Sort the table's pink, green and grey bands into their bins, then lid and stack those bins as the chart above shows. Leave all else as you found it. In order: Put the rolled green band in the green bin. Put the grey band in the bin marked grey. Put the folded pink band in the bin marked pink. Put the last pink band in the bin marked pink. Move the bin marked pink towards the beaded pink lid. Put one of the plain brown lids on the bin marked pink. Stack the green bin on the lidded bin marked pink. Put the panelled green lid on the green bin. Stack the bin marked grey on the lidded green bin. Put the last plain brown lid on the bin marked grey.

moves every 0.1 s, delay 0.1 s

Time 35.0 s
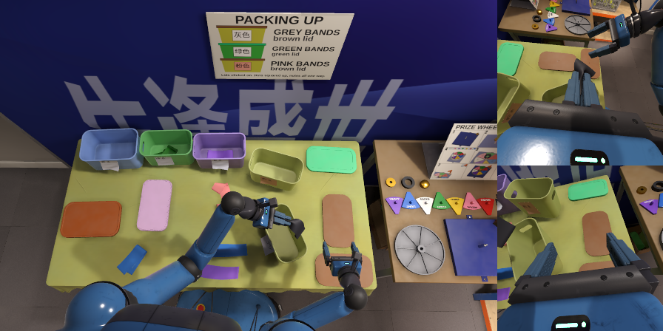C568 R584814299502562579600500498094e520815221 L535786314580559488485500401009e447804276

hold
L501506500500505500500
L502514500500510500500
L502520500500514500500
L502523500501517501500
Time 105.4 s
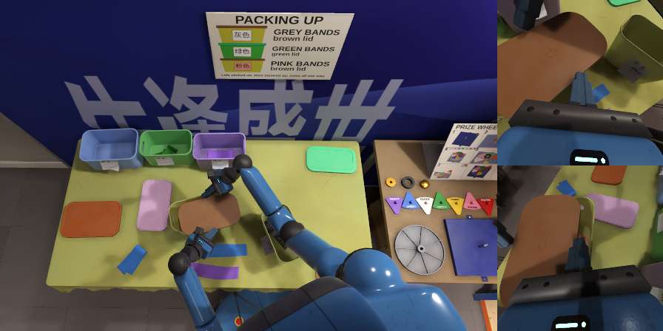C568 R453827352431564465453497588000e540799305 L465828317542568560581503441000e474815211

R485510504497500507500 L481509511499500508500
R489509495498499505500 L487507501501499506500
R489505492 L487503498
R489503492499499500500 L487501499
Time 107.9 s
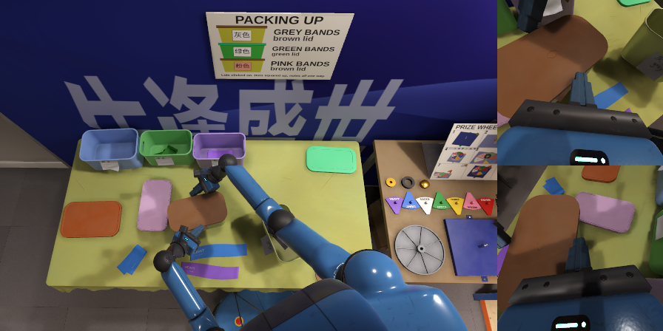C568 R441837355433566467454498589000e529787313 L453836320545563563581501441000e470815218

hold
hold
R501507494 L501505503
R502502496 L501501501
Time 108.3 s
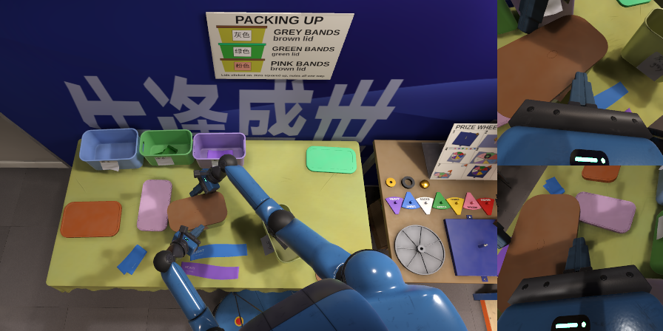C568 R441837355433566466454498589000e529787313 L453836320545563563581501441000e470815218

R501498500 L502498497
R501494504 L503494491
R500484507 L504485489
R499475508 L503477490
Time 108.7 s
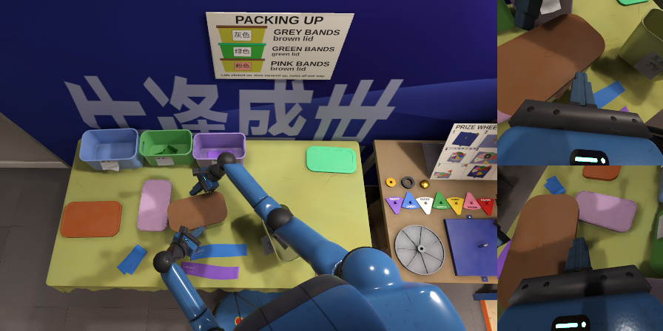C568 R441836356435567465453500588000e529787314 L454835317545565562581500441000e471816217

R499475507 L502477493
R499480506 L501483496
R499489504 L500491499
L500497500
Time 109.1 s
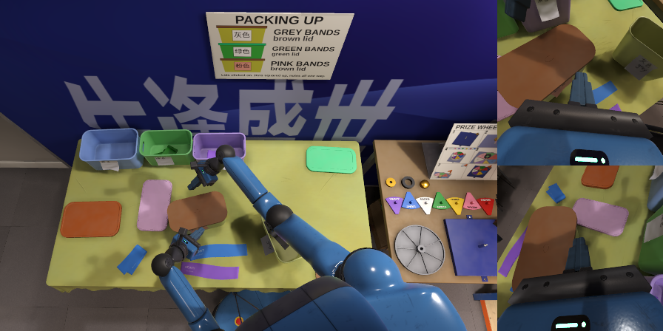C568 R440826359435567465453500588000e528784316 L454826315545565562581500441000e471815217

hold
hold
hold
hold
hold
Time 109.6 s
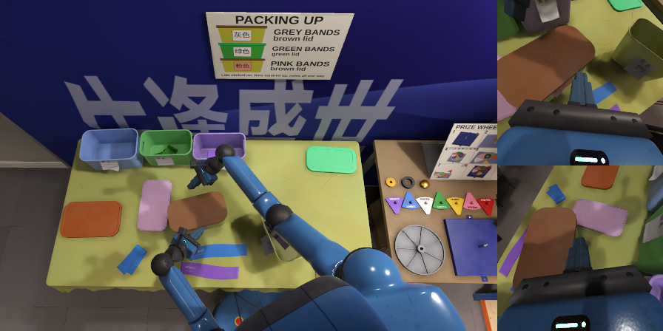C568 R440826359435567465452500588000e527783316 L454826315545565562581500441000e471815217

R499500499 L499501499
hold
L500500499
hold
hold
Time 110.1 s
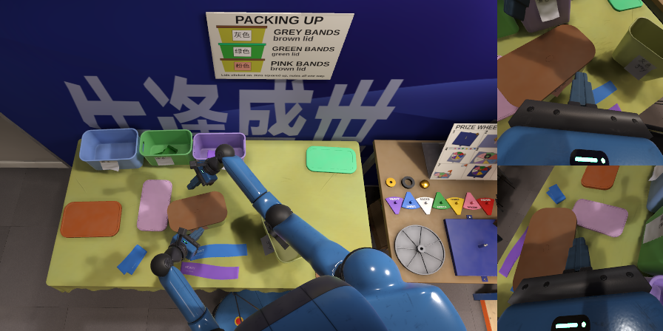C568 R440826359435567465452500588000e527784316 L454826314545565562581500441000e471815217

R515499500500505500500 L496499513501502501540
R530498500500510501500 L491498527502504503540
R543497500500513501500 L487498537503506504540
R550495500500516501500 L485498544504507505540
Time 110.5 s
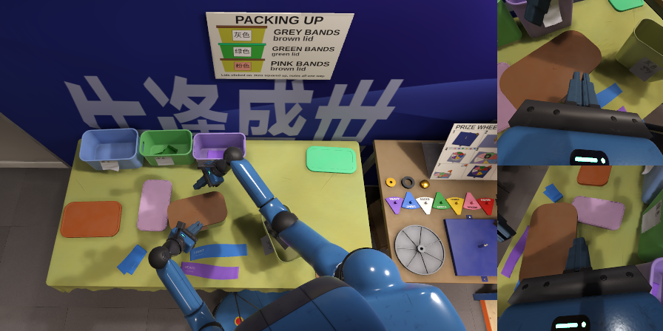C568 R446825359432567470459500591000e533791312 L452826320546565561579502439004e468815222

R553495500500517501500 L484497547505507505500
R553496499500517501500 L483497546505507505500
R553496499500517501500 L483498546504507505500
R554495500500517501500 L483498547504507505500
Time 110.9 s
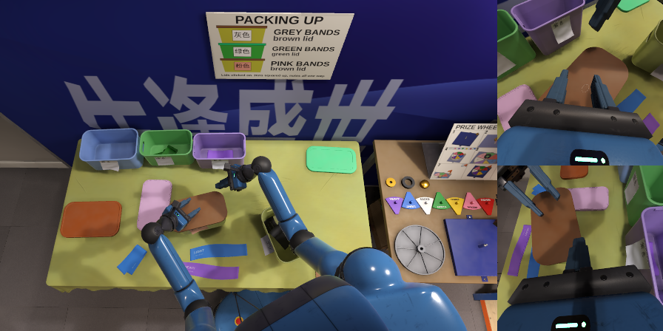C568 R472823359425566491486499599000e549805298 L444825343548564560570513430044e457811240

R554495501500517501500 L483497547504507505500
R555496500500517501500 L484497545504507505500
R555496500500517501500 L487498537504506504500
R555495500500517501500 L490498527503504503500
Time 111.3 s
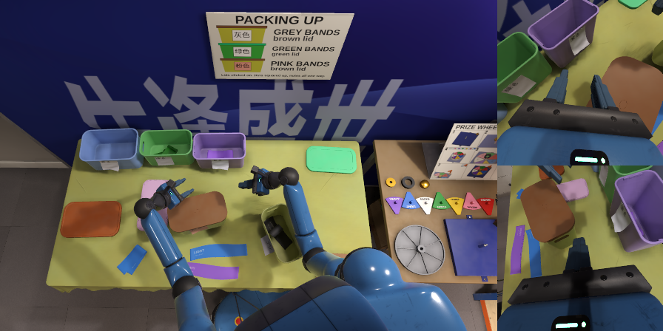C568 R496821359424565511513498599000e562812284 L437824363551564558561521423044e448802258

R554495500500517501500 L494499514
R555496500500517500500 L498499504
R556496500500517500500
R556495500500517501500
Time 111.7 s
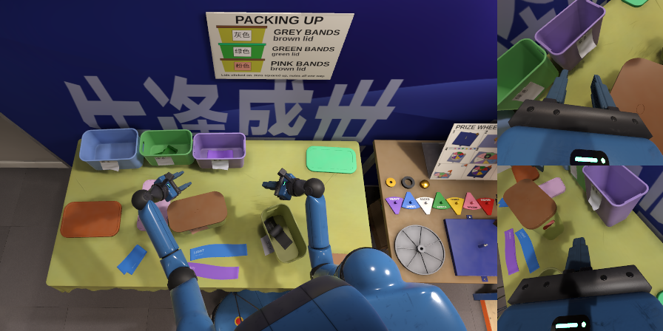C568 R520819359429564530537499593000e568815271 L435823368551564558558524422044e444796265

R556495500500517501500
R556496500500517500500
R556496500500517500500
R556496500500517501500
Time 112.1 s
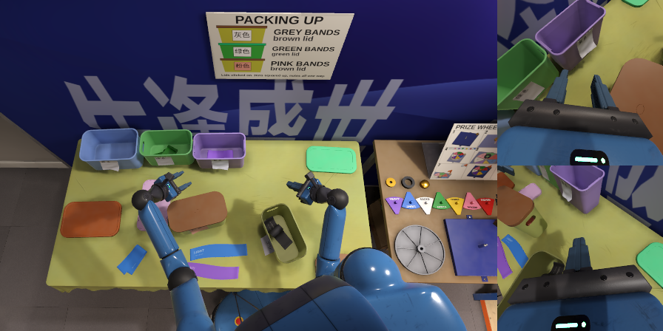C568 R544817359438563547560499580000e570815261 L435823368551564558559524423044e444797265

R557495500500517501500
R556496500500517500500
R547496500500515500500
R535497500500511500500
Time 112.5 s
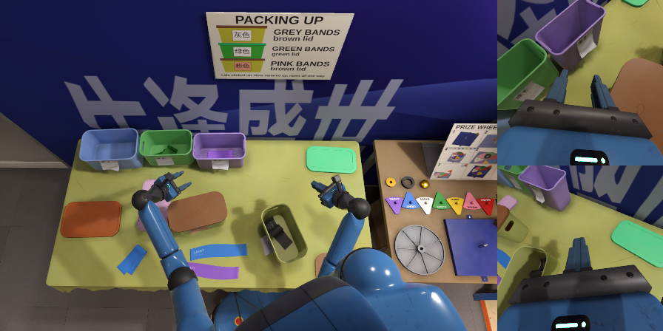C568 R568814358450562561578500563000e568815258 L435823368551564558559524423044e444797265

R519499500500506500500
R507500501
hold
hold
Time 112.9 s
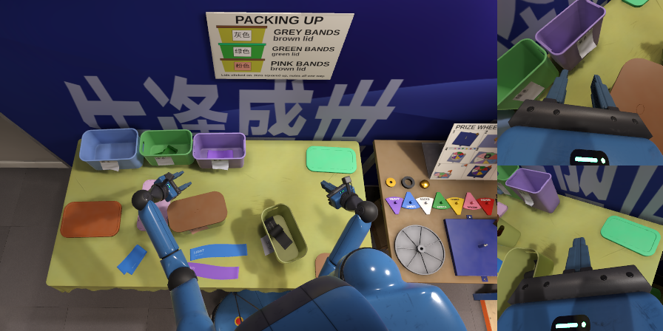C568 R575814358455561565582500557000e568815258 L435823368551564558559524423044e444797265

hold
B501504498
B502511493
B503520486
B504528481
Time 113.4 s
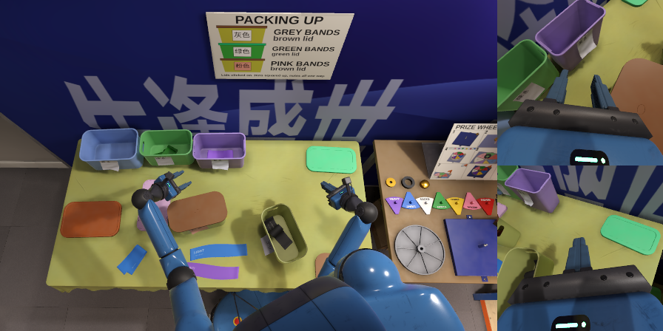C568 R575814357456562565583501556000e566815258 L435823369551564557557524422044e443797265

B506536477
B507542472
B509548467
L499500500500501500500 B510553463
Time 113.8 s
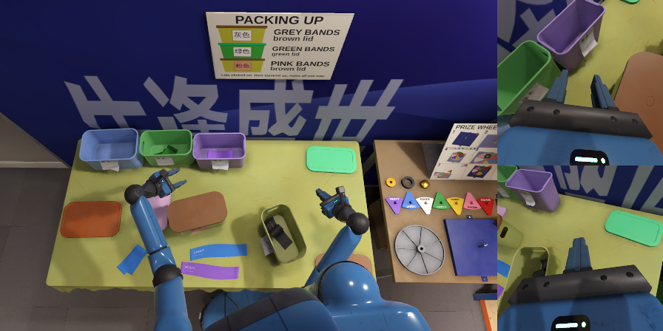C568 R568814349461562569587500549000e554815251 L430823371556564553551524418044e432797267

B511558460
B511561458
B512565456
B513567454
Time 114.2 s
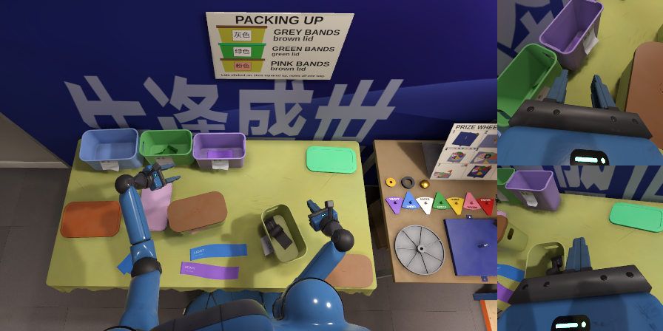C568 R558814337470562573593500538000e533815242 L424823377562564545540524411044e413796273

B513568453
L500501501 B513568452
B513568453
R500500500 B513566454
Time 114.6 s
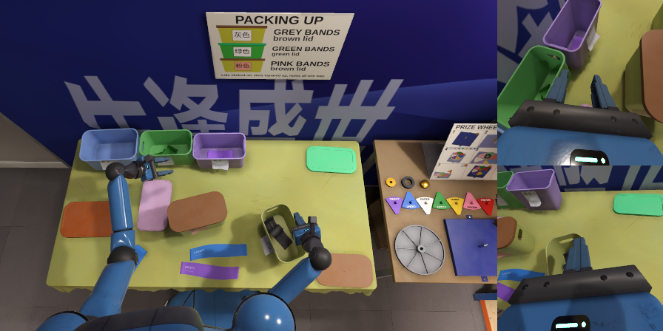C568 R544814325481562576597500524000e506815235 L417823384568564536526524407044e392796283

B512563456
B512560458
B511556462
B509551465
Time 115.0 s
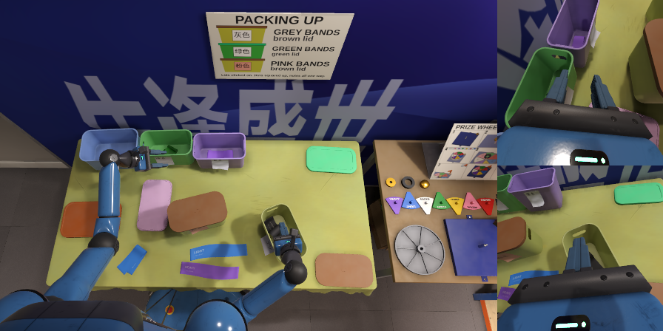C568 R532814317490562578599500512000e479815232 L413823390572564527515524404044e373796295

B507545469
B506539473
B505532478
B504525483
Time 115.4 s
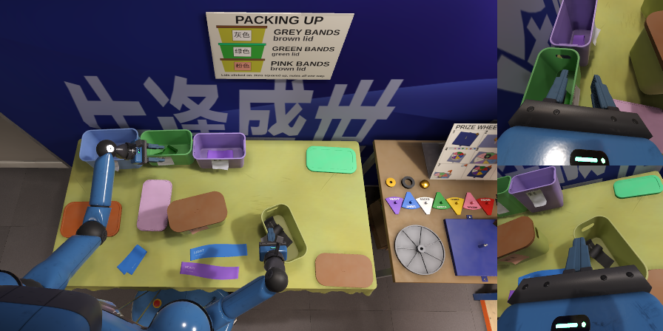C568 R520814311499562579600500502000e460815232 L409823397575564520505524403044e361796305

B503517488
B502508494
hold
hold
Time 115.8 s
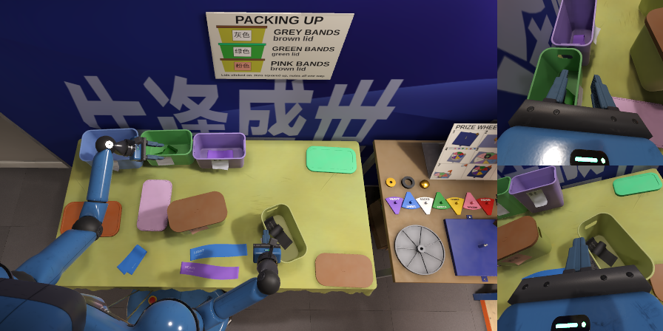C568 R516814310501562579600500499000e453815232 L408824399575564517502524403044e356796309

hold
hold
hold
hold
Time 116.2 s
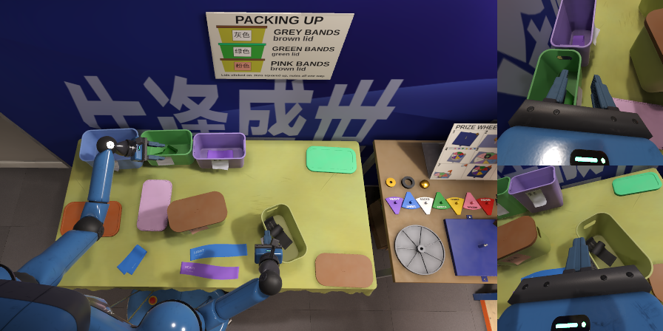C568 R518814309501562579600500499000e453815232 L410823398575564517502524403044e357796309

hold
hold
hold
L503511502
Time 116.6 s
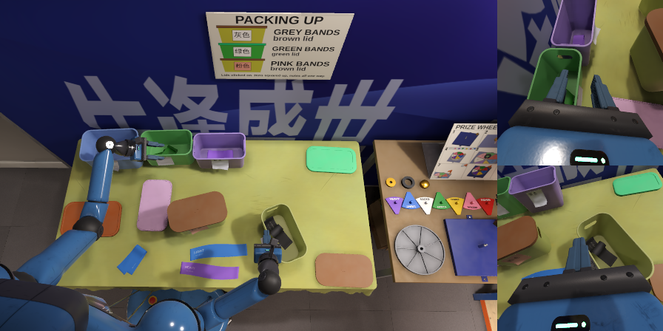C568 R517814310501562579600500499000e453815232 L409823398575564517502524403044e357796309

L505523504
L505528506
L503528506500499500500
L501525505
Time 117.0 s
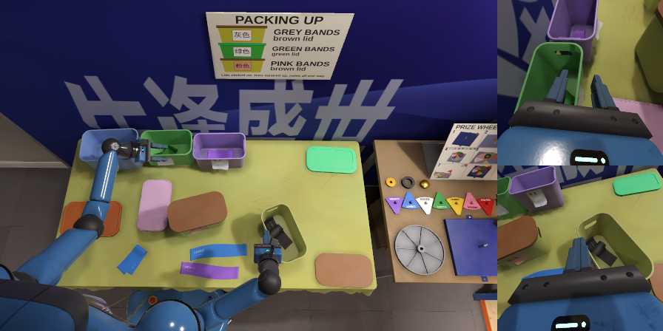C568 R517814310501562579600500499000e453815232 L411833401575564517502524403044e357795311

L500520504
L499511503
hold
hold
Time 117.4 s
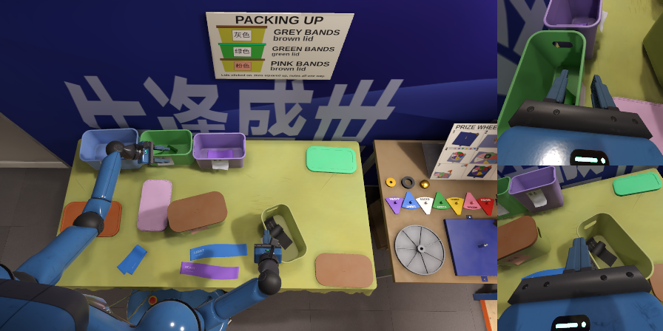C568 R517814310501562579600500499000e453815232 L411840402575564518503524403044e358794313

hold
L500500499500500500492
hold
L500499500
hold
L500500500500500500492
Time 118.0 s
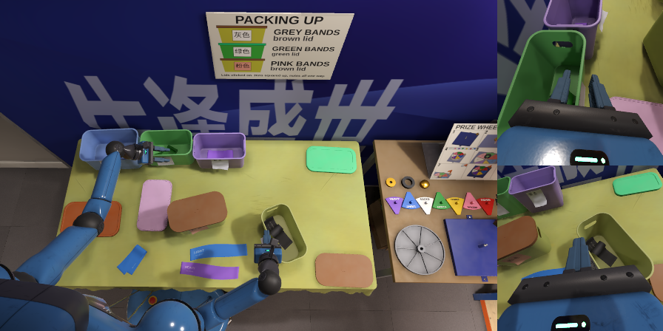C568 R517814310501562579600500499000e453815232 L411840402575564518503524403036e358794313

hold
L500499500500500500492
L500499500
L500500500500500500492
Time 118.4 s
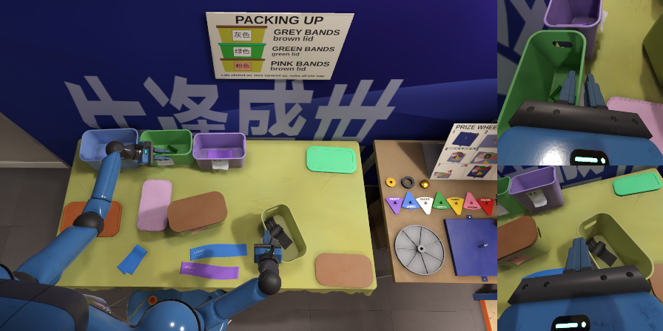C568 R517814310501562579600500499000e453815232 L411840402575564518503524403020e358794313

hold
L500500499500500500495
hold
hold
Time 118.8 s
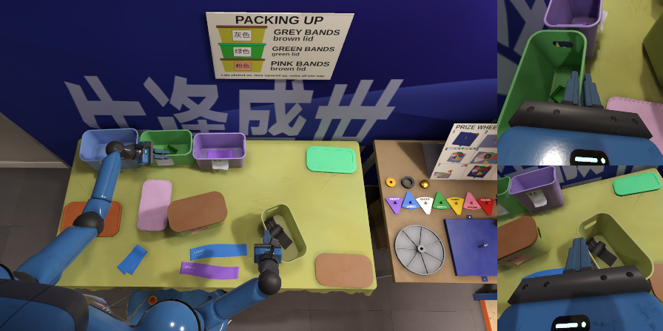C568 R517814310501562579600500499000e453815232 L411840402575564518503524403011e358794313

hold
L500493500500500500496
L500483499
L500472492
L499467478
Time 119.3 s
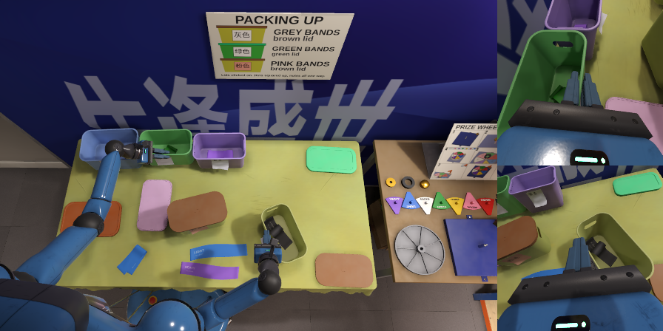C568 R517814310501562579600500499000e453815232 L411837402575564518503523403011e358794312

L500465467501499500500
L502466460501497501500
L504466457501496502500
L506467457501495502500
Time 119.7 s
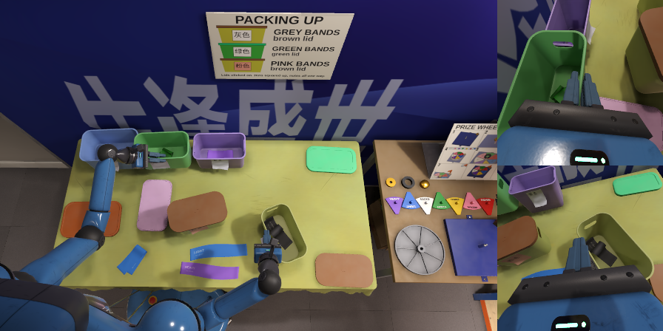C568 R517814310501562579600500499000e453815232 L411823389573565520505524403011e357803300

L510468458501494502500
L514469460501493502500
L521470462501493501500
L529472464501493499500
